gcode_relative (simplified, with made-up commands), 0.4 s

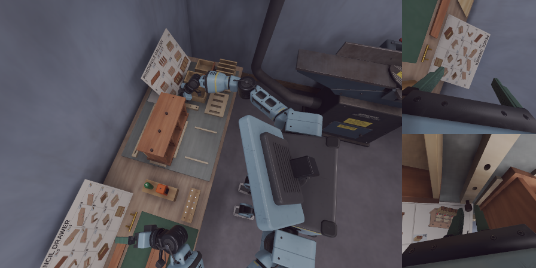R 716 -405 68, 53 31 -79, -50 87 0, 24. L 598 382 342, 84 28 -46, 43 15 89, 110. Base. Camera 338 213 1182, 13 -36 -92, -96 -28 -3

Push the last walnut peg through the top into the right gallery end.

T1 G91 G1 X0.0 Y0.0 Z0.0 A0.0 B0.0 C0.0 S0.3
